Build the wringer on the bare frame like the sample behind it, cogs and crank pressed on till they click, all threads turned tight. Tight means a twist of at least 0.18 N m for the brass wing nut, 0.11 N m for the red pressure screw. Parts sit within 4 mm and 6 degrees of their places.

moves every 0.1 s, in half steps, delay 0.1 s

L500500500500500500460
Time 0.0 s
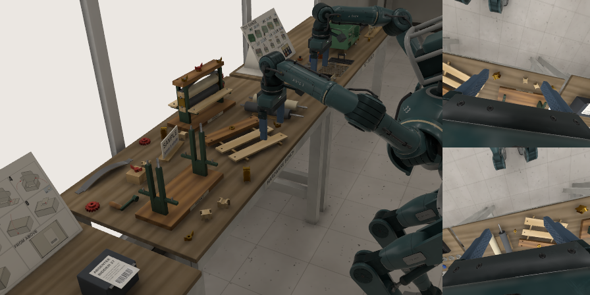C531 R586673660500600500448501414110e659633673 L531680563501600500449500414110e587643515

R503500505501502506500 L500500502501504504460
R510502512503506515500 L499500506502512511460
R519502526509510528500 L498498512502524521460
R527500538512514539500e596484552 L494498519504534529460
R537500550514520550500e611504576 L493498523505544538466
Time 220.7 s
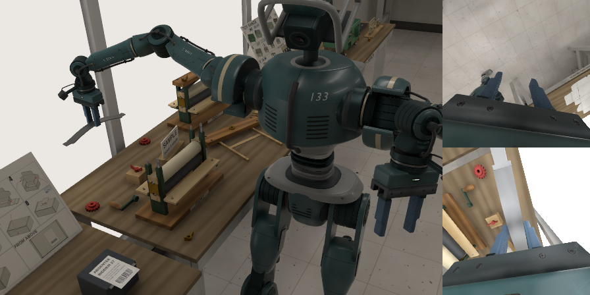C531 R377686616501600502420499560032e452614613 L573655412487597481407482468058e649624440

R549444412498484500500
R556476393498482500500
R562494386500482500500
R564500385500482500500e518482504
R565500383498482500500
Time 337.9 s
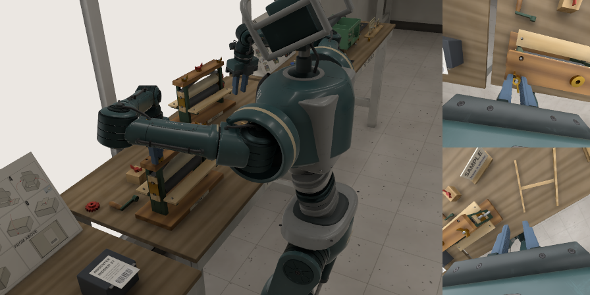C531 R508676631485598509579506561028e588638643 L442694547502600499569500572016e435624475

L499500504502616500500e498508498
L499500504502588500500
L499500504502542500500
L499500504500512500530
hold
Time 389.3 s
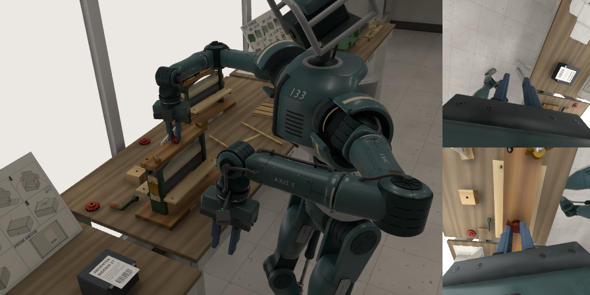C531 R453691578499600500597501474016e490645642 L492677430484599497410487543028e567625397

R500500500500500500540
hold
hold
hold
hold
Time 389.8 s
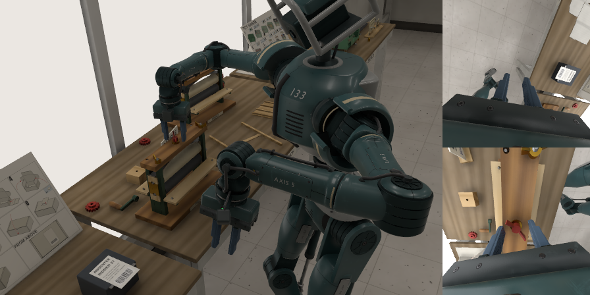C531 R453692578499600500596501474058e490645642 L492677430484599497410487543028e567625397

hold
R500500500500492500500
R500500500500454500500
R500500500500414500500e500492502
R500500500500394500500
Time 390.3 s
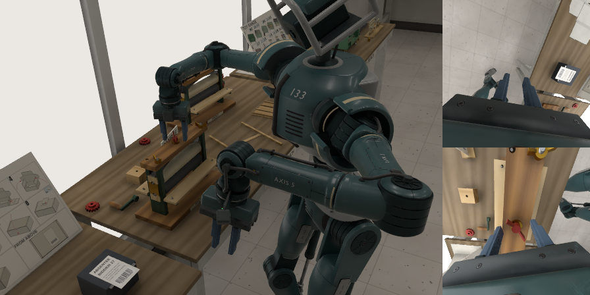C531 R453692578499600500600501498058e490644643 L492677430484599497410487543028e567626397

R500498500500392500500
R500500500500390500500
R500502500500390500500
R500500500500390500500
R500500500500390500500
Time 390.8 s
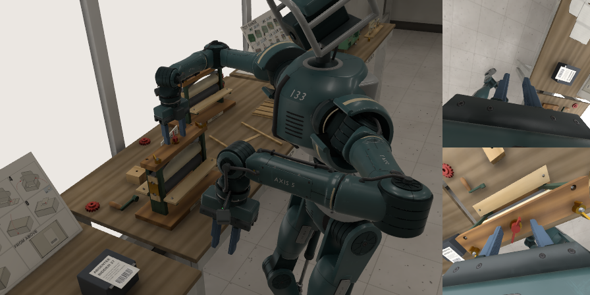C531 R453692578499600500553500585058e490644642 L492677430484599497410487543028e567626397

R500500500500392500500e500496500
R500500500500390500500
R500500500500390500500
R500500500500392500500
R500500500500390500500
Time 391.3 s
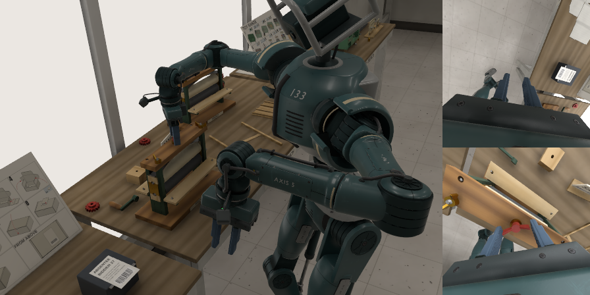C531 R453692578499600501455499589058e490644642 L492677430484599497410487543028e567625397

R500500500500390500500e502494502
R500500500500390500500
R500500500500390500500
R502500500500392500500
R500500500500390500500
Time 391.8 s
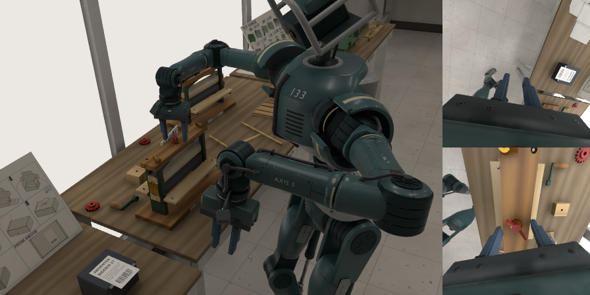C531 R453692578499600501400499506058e490643642 L492677430484599497410487543028e567625397

R500500500500390500500
R500500500500392500500
R500500500500392500500e502494502
R500500500500392500500
R500498500500390498500
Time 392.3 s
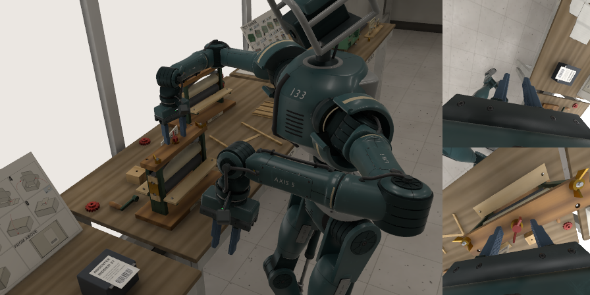C531 R453692578498600500443499418058e491643643 L492677430484599497410487543028e567625397

R500500500500390498500
R500500500500392500500
R500500500500390500500
R500500500500390500500e500492502
R500500500500398500500
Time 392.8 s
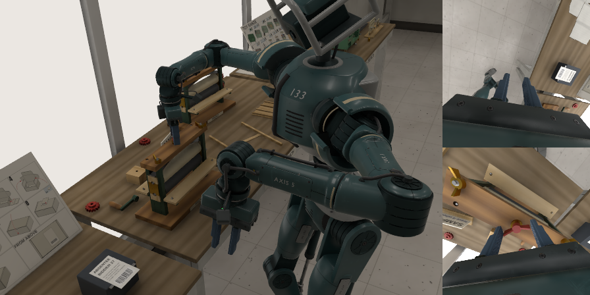C531 R453691578499600500542500409058e490642643 L492677430484599497410487543028e567626397

R500500500500436500500
R500500500500478500460
R500500500500496500460
R500500500500500500460
R500500500500500500460
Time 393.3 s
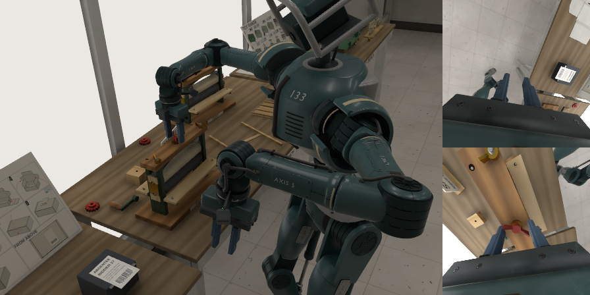C531 R453691578499600500573501432044e490642643 L492677430484599497410487543028e567626397

R500500500500500500465
hold
hold
hold
R500500500500510500500
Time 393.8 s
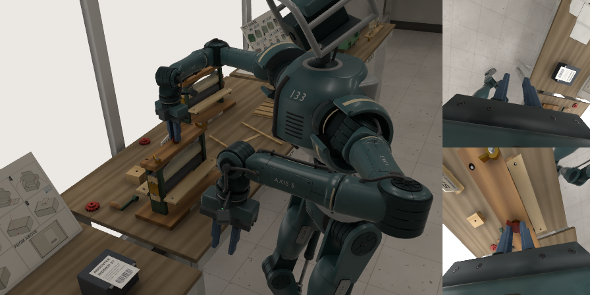C531 R453691578499600500573500432016e490642643 L492677430484599497410487543028e567626397

R500500500500550500500
R500500500500584500500
R500500500500564500500
hold
hold
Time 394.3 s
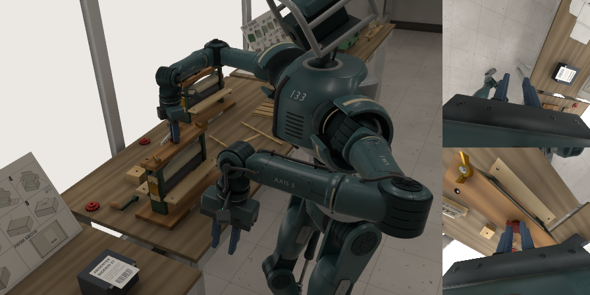C531 R453691578499600500537500407016e490643643 L492677430484599497410487543028e567626397

hold
R500500502500548500500
R500500502500598500500
R500500502500616500500
R500500502500616500500
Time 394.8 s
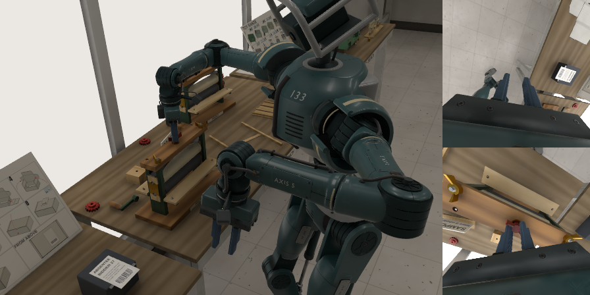C531 R453691578499600500491500400016e490643643 L492677430484599497410487542028e567626397

R502500502500616500500e500494500
R502500502500618500500
R502500502500616500500
R502500502500614500500
R502500502500616498500
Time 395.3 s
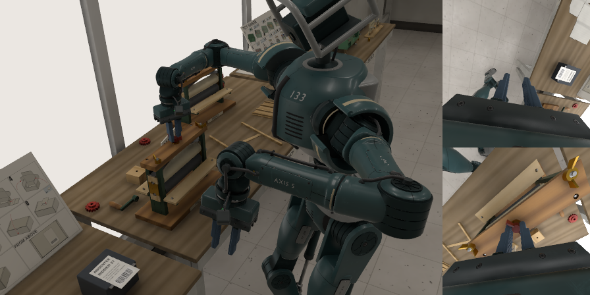C531 R453692577498600500407498462016e490643643 L492677430484599497410487542028e567626397

R502500502500618498500
R502500502500618500500
R502500502500614500500
R502500502500616498500e500496500
R502500502500616498500
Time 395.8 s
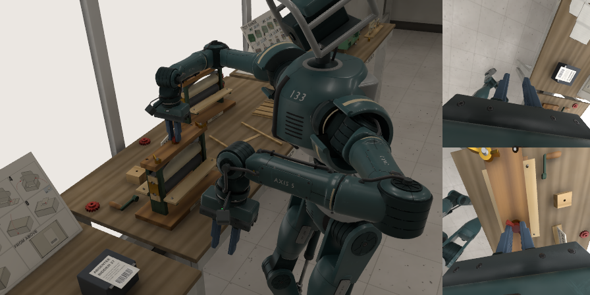C531 R453692577499600501424499565016e490644642 L492677430484599497410487543028e567626397

R504500503500616500500
R504500501500616500500
R502500500500616498500
R502500500500616498500
R502500500500616500500
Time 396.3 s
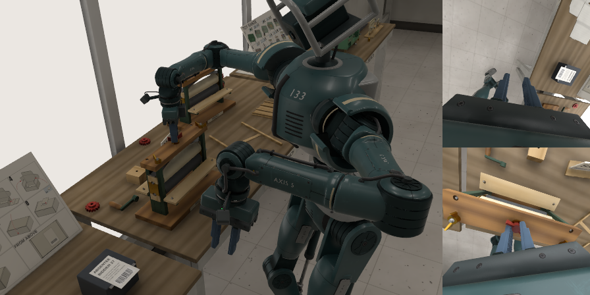C531 R453692578499600501524500597016e490644642 L492677430484599497410487543028e567626397

R502500500500616500500e502496502
R502500500500614500500
R502500500500608500500
R502500500500570500500
R502500500500524500540
